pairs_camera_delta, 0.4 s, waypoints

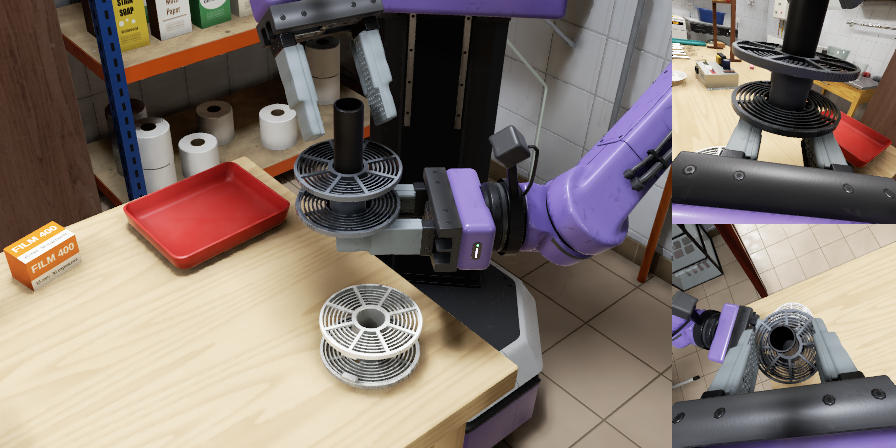R 9 -89 649, 27 96 0, -91 26 -33, 54. L 11 -4 710, -100 1 -5, -5 -60 80, 39. Camera 539, -1 -80 -61

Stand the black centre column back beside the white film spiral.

R: position x=+0 y=+0 z=+0 grip=-54 | L: position x=+0 y=+0 z=+0 rotation rx=+0.0 ry=-0.1 rz=+0.0 grip=-10
